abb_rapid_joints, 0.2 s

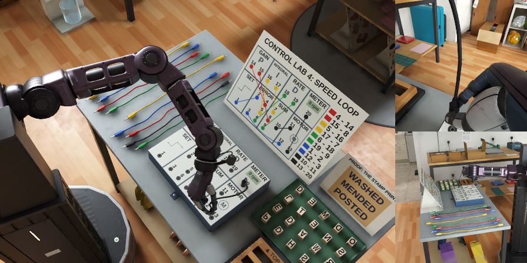R joints -28 95 -133 83 33 42 -58, -327 -493 109, -55 -19 -81, -35 94 1, 2, tips 15 29 105, 14 49 106, 5 38 53, -9 36 47, -18 35 43. Torso joints 581. Base. Camera -690 -292 1170, 49 -21 -85, -39 -92 1
MoveAbsJ [-27.9,94.5,-133.4,83.4,33.5,42.5,-58.5], vmax, fine, tool0;
g_MoveTo 1.6;
Set_thumb [15.3,29.4,104.7];
Set_index [14.4,48.9,105.8];
Set_middle [5.3,38.2,52.8];
Set_ring [-8.8,35.5,47.2];
Set_little [-18.3,34.6,42.7];
Set_torso [581.2];
Set_base [0.0,0.0,0.0];

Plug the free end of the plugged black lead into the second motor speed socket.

MoveAbsJ [-27.9,93.9,-132.8,82.7,32.2,42.5,-57.1], vmax, fine, tool0;
g_MoveTo 0.2;
Set_thumb [16.5,42.6,100.3];
Set_index [15.3,34.1,99.9];
Set_middle [5.3,38.3,52.8];
Set_ring [-8.9,35.7,47.1];
Set_little [-17.7,33.8,43.4];
